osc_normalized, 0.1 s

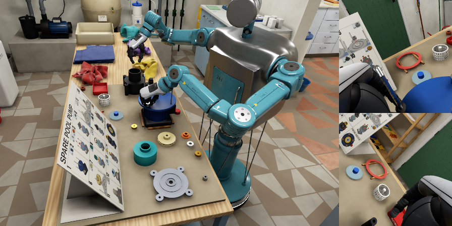R 427 -389 214, -1 0 -100, 100 0 -1, 10, tips 15 29 124, 16 65 125, 6 43 74. L 520 -97 148, -13 -31 -94, -94 34 2, 5, tips 16 -32 124, 16 -59 126, 7 -45 62. Base. Camera 954 649 735, -48 -65 -59, -83 55 7

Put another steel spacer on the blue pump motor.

[0.000, 0.000, 0.000, 0.000, 0.000, 0.000, 0.79, 0.000, 0.000, 0.000, 0.000, 0.000, 0.000, 0.000, 0.000, 0.000, 0.000, 0.000, 0.000, 0.000, 0.000, 0.000, 1.00, 0.000, 0.019, 0.006, -0.004, -0.016, 0.010, 0.000, 0.000, 0.000, 0.000, 0.000, 0.000]
